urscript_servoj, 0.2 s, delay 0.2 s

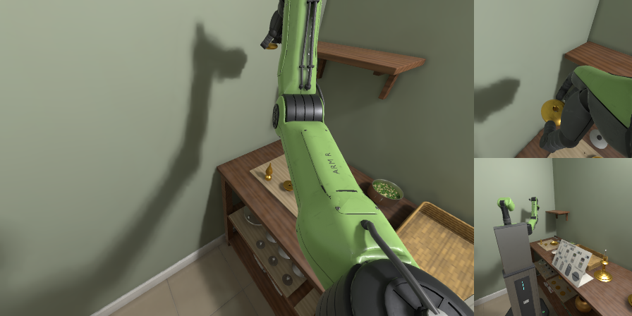R joints 91 33 65 -111 40, 619 -480 532, 41 20 -89, 44 -90 0, 25, tips 17 20 107, 16 76 108, 7 45 63, -10 43 57. Torso joints 696. Base. Head -33 40. Camera 128 -48 641, 64 -42 -65, -55 -84 0
servoj([1.5867, 0.5695, 1.1421, -1.9373, 0.7045])
rq_move(187)
set_thumb([0.017, 0.020, 0.107])
set_index([0.016, 0.076, 0.108])
set_middle([0.007, 0.045, 0.063])
set_ring([-0.010, 0.043, 0.057])
set_torso([0.696])
set_base([0.000, 0.000, 0.0000])
set_head([-0.5768, 0.6986])

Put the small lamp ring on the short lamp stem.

servoj([1.5892, 0.5729, 1.1431, -1.9398, 0.7018])
rq_move(228)
set_thumb([0.017, 0.031, 0.103])
set_index([0.018, 0.064, 0.104])
set_ring([-0.010, 0.043, 0.056])
set_base([0.000, 0.000, -0.0997])
